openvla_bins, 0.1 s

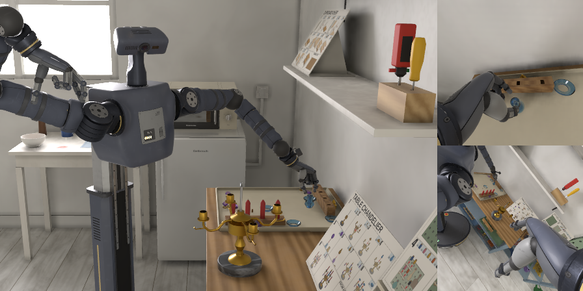R -417 -122 1281, -1 97 26, 91 -10 40, 96, tips 15 -12 123, 24 106 124, 6 107 125, -10 40 66, -21 39 60. L 396 193 2135, 14 99 -4, -90 11 -42, 19, tips 15 -23 124, 15 -71 126, 7 -43 74, -10 -40 66, -22 -39 59. Base. Camera 829, 1 -96 -26

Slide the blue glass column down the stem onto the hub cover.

128 128 128 128 128 128 255 128 128 128 128 128 128 128 128 128 128 128 128 128 128 128 128 128 128 128 128 128 51 128 128 128 128 128 128 128 128 128 128 128 128 128 128 128 128 128 128
